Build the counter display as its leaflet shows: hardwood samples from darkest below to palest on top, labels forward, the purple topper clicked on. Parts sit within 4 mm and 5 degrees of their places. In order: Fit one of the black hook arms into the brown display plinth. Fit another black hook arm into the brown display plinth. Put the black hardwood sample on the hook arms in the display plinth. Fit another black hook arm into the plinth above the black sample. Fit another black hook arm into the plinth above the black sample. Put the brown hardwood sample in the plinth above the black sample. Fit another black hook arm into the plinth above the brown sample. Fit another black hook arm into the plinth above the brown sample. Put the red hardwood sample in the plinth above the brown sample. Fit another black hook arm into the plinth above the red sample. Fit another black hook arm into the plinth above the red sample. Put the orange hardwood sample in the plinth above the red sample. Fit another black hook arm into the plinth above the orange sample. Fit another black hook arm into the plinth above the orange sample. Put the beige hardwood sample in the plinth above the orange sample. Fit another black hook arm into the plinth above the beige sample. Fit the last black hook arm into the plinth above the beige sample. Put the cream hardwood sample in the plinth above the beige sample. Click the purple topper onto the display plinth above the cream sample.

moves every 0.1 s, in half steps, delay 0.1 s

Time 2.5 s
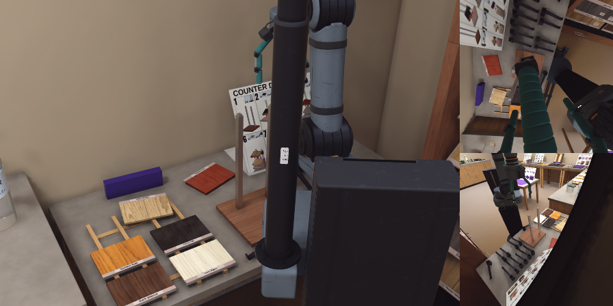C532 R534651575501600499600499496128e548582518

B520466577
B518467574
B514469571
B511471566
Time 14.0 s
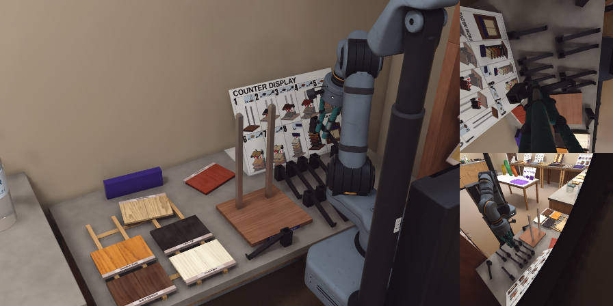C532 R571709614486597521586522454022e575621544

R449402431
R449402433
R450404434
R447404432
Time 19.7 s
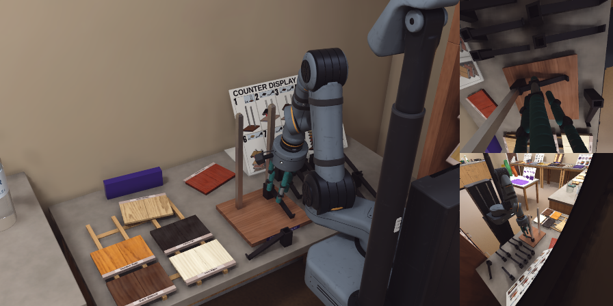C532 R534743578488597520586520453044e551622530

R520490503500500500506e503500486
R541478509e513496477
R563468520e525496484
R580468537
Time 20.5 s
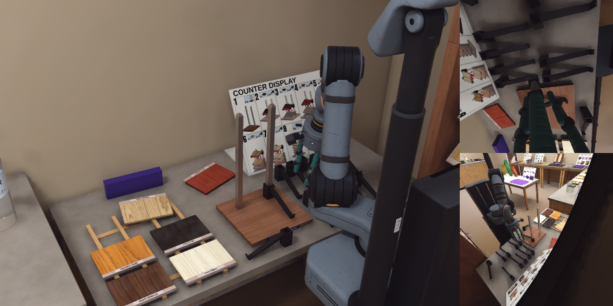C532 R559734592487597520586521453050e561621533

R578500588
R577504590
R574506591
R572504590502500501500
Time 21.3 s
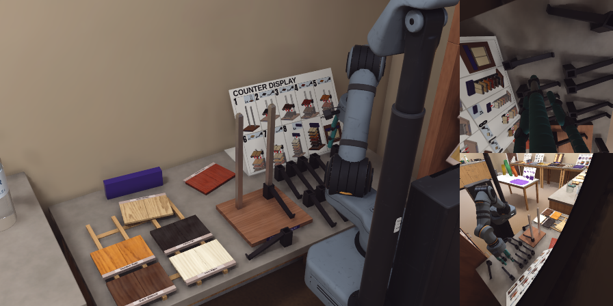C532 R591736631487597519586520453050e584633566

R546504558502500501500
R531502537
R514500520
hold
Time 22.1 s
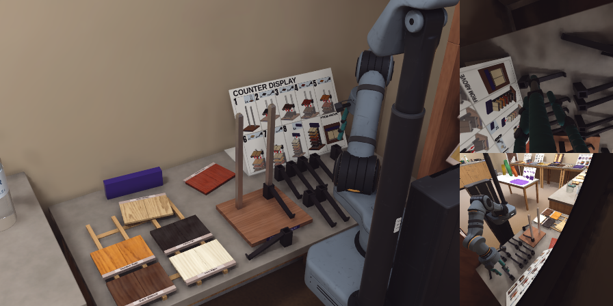C532 R600737643487597520586521453050e593641576

R492552493
R493562508
R493560512
R494546510
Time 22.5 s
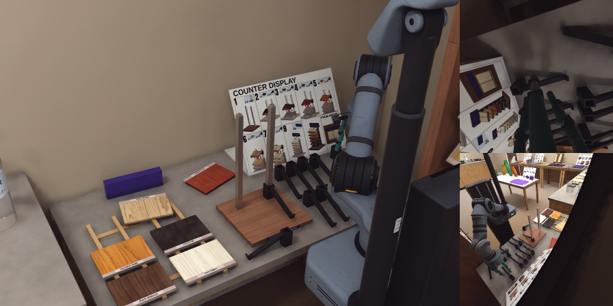C532 R598749642487597520585521453050e593645579

R496526505
R499510504502500501464
R499504502
R500504500500500500500
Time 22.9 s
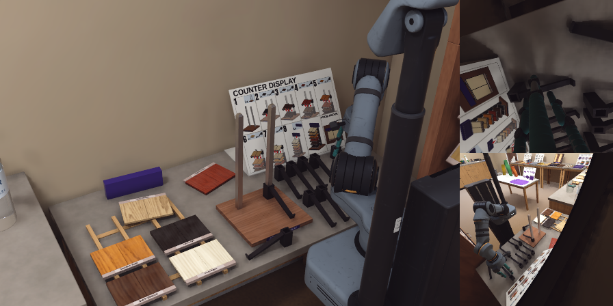C532 R598754643486597520585522453049e593649581

hold
hold
hold
hold
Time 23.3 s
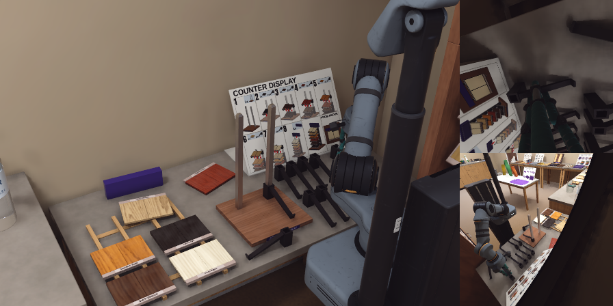C532 R597754643486597520585522453023e593649582

hold
hold
R500476500
R500450500
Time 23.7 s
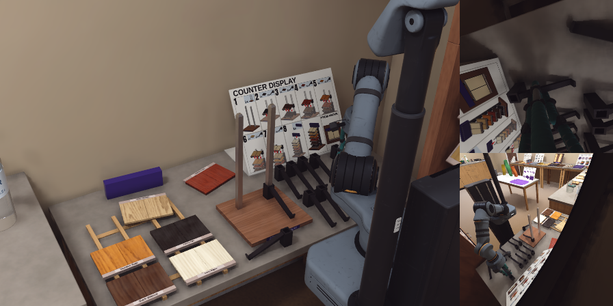C532 R597754643486597520585522453022e593649582

R496428494
R487414489
R471404476
R457402462
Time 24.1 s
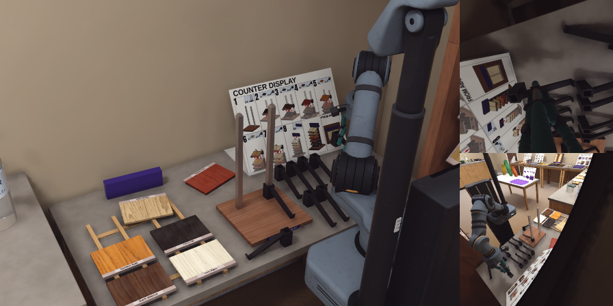C532 R596737642487597521585522453022e591641576

R447402454
R444402451
R443404452
R443404452
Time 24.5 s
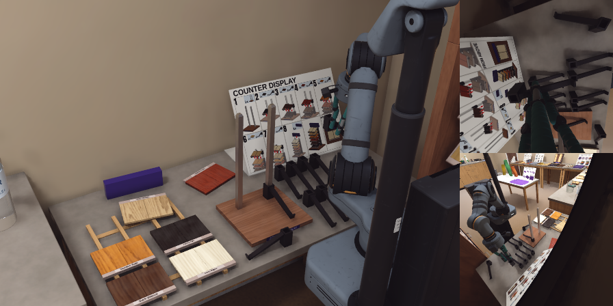C532 R585716632487597521585522453022e583629562

R441406452
R440406449
R438410448
R437412446
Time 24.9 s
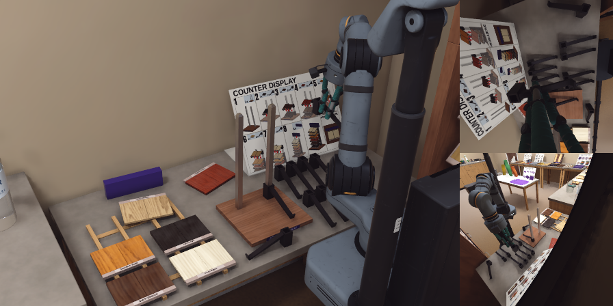C532 R573695621487597521585522453022e576622548

R434414444498498499500
R431416441
R427422440
R424428436
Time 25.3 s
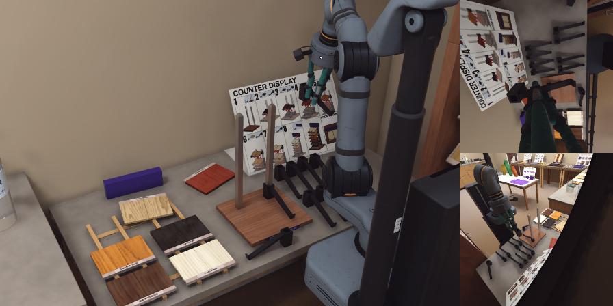C532 R559676608488597521586521453022e570619536

R419440432
R414450428
R409462424e463498458
R410474422e462498455
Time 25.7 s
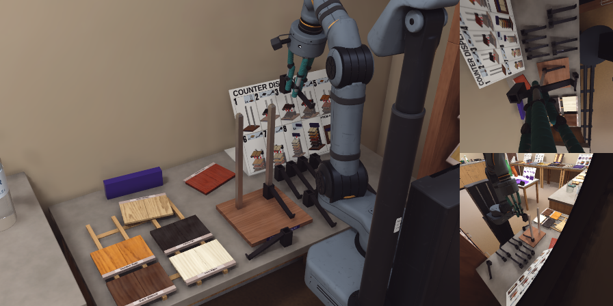C532 R541663593488597521586521453022e565619527

R406484421
R408492422
R413500426
R423504434
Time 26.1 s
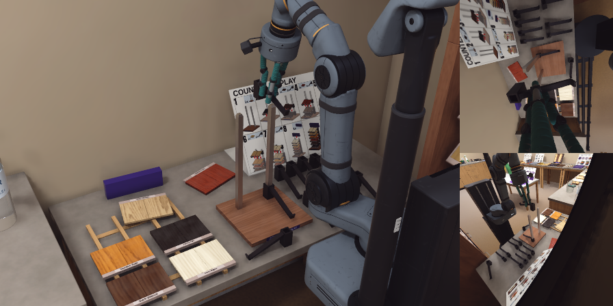C532 R522661576488597521586520453022e557618517

R440504449499498502500
R460502465
R481500482
hold
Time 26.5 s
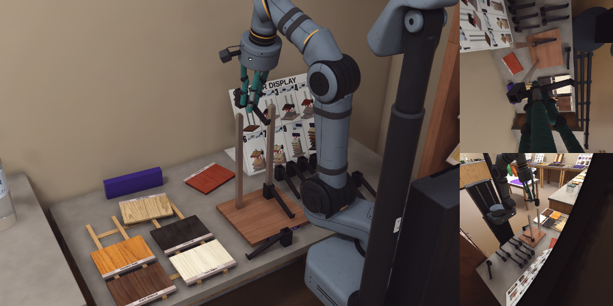C532 R510661565488597521586521454022e553618511

R500500500
hold
R499502502
R497514503
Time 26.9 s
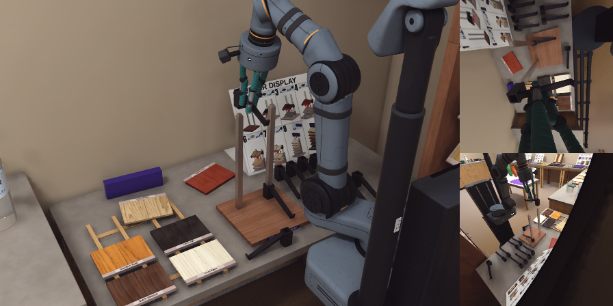C532 R510661565487597520586521454022e553618510

R496528505
R497532503
R500530500502502501500
R501528498
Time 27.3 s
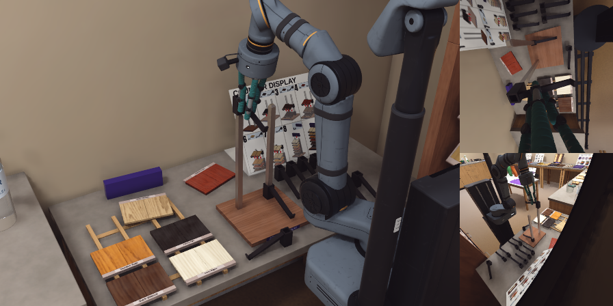C532 R509667566488597520586521453022e553618509

R501532498
R500548500
R500564500
R500584500
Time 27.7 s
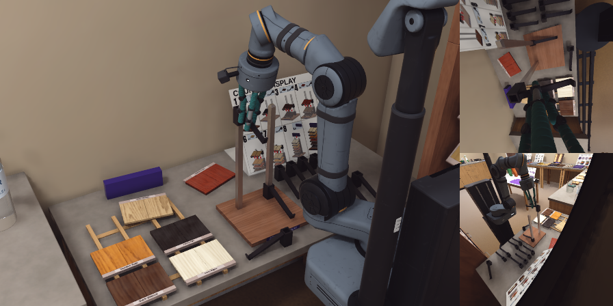C532 R510677566488597521586521453022e555618506

R500602500
R500610500
R500612500
R500610500
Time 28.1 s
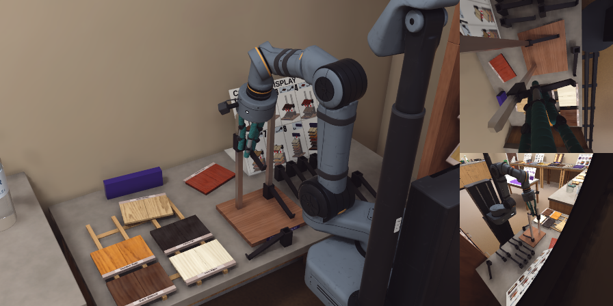C532 R510699566488597521586521453022e555618503

R500610500
R498612499
R500612500
R500610500
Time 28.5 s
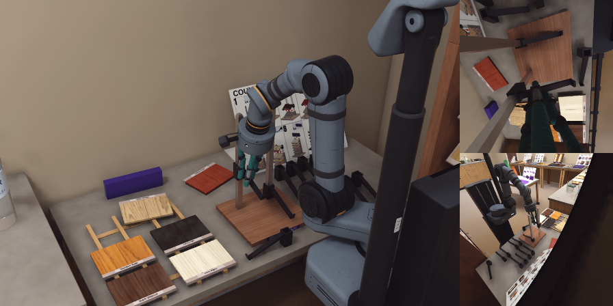C532 R510724565488597521586521453022e549619509

R498602499
R498580499
R498556499
R498538499500498500500
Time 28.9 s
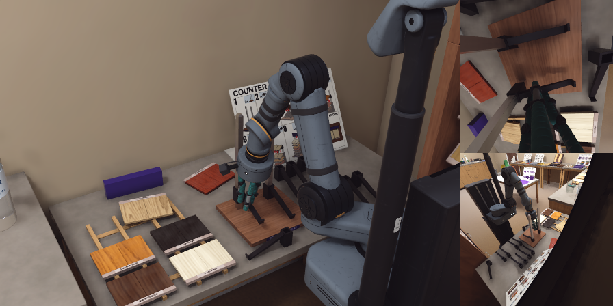C532 R510744565488597521586521453022e539623522

R498528499
R497518501
R498510499
hold
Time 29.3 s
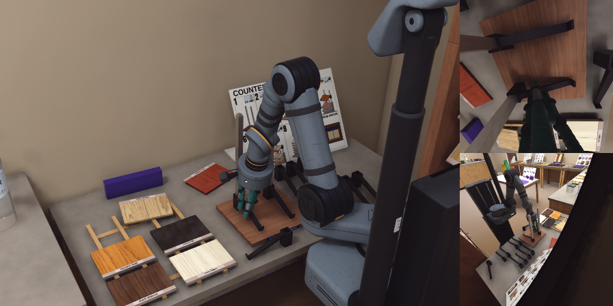C532 R510750565488597521586521453022e535626526

hold
R500500500500500500522
hold
R500498500
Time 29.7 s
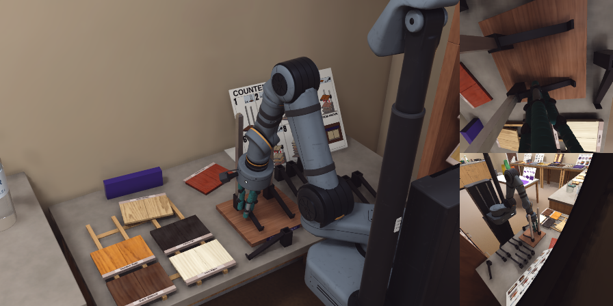C532 R510750565488597521586521453025e535626526

R500494500
R501484496
R503474493
R503470493
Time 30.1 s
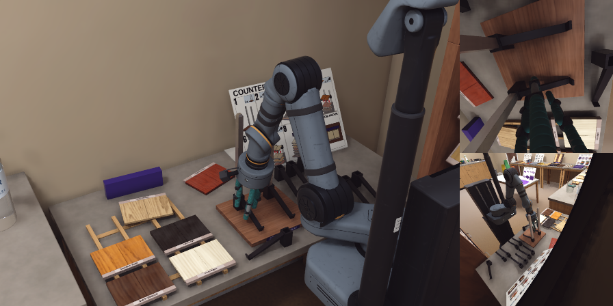C532 R510747565488597521586521453044e536625525

R505474493
R501486496
hold
R500500500
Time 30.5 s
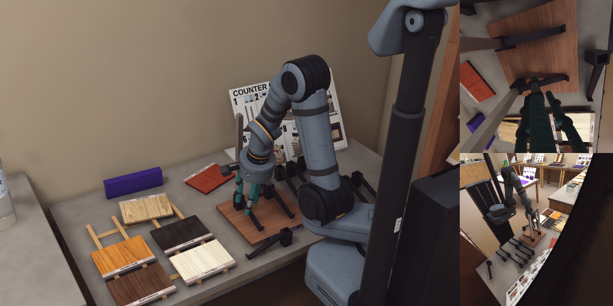C532 R511743564488597521586521453044e539622520

hold
R499500497
R488498487500500494500
R475496471501500487500
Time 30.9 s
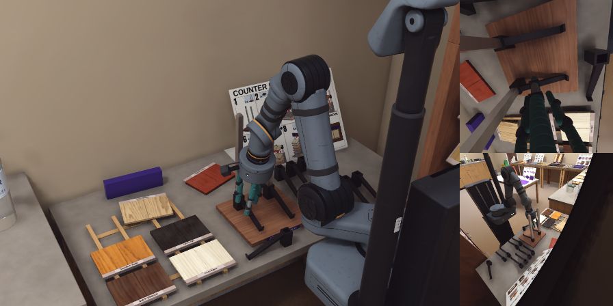C532 R510743563488597521586520453044e539622520

R460494453502502479500
R449492444502502473540
R434490449503504471540
R423490460503504469540
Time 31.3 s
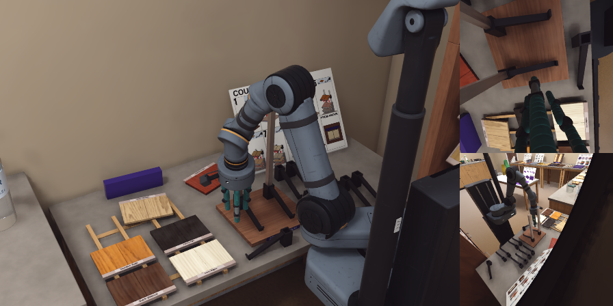C532 R501741553505597522588506453045e530625511

R412492479503502469540
R405492498501502468540
R408494510501502470540
R420498514501502475540
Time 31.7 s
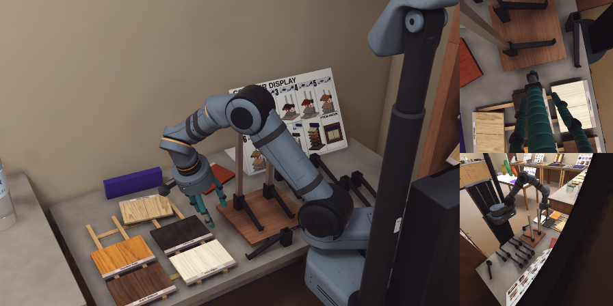C532 R482739549529593524586486450077e509636510

R440500511500500483540
R460500508500500489538
R480500507500500496500
hold
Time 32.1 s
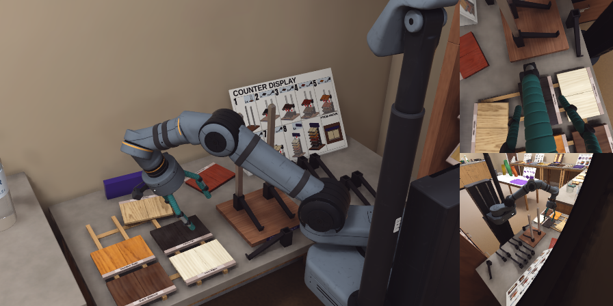C532 R470738551541588524582476449112e494653514

hold
hold
R500516500
R500532500
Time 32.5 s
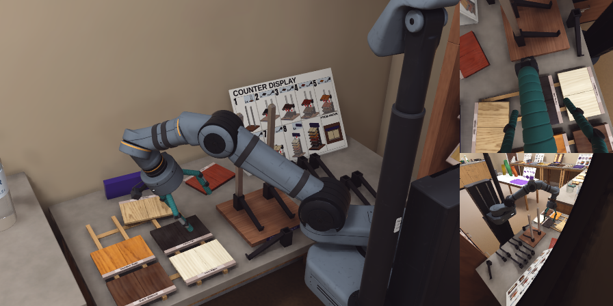C532 R470739551540588524583476449128e493655515

R500542500
R500542500
R500538500
R497534501
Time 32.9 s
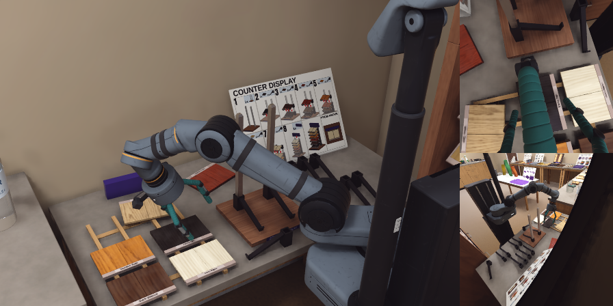C532 R470748551541588524582476449128e491658515

R497522501
R500510500
R500504500
R500504500
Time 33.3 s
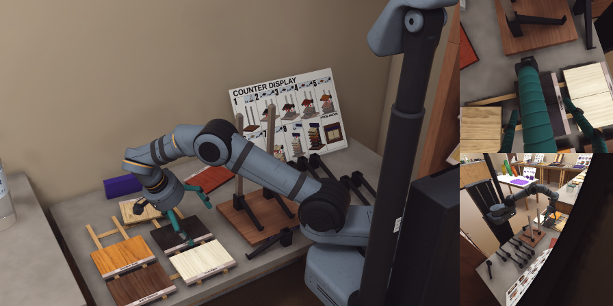C532 R470752551541588524583476449128e490661516

hold
R500500500500500500494
hold
R500498500
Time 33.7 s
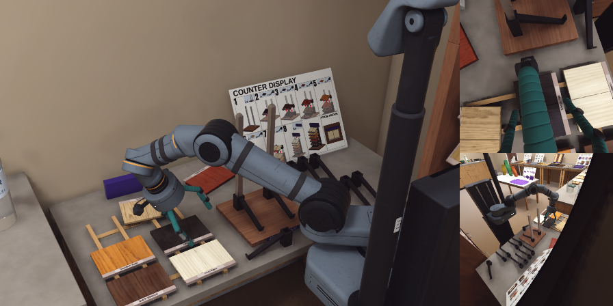C532 R470752551540588524583476449127e490661516

hold
R500498500500500500504
R500500500
hold
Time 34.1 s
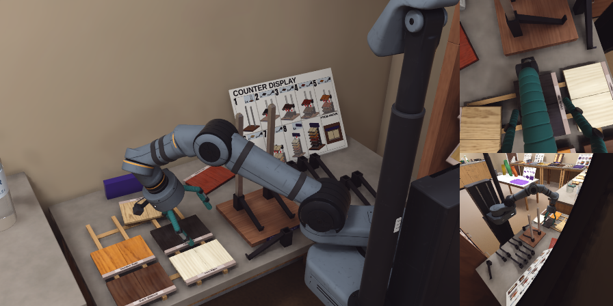C532 R470752551540588524583476449125e490661516

hold
hold
R501478498
R505456498502500501500
R517454494503500503500
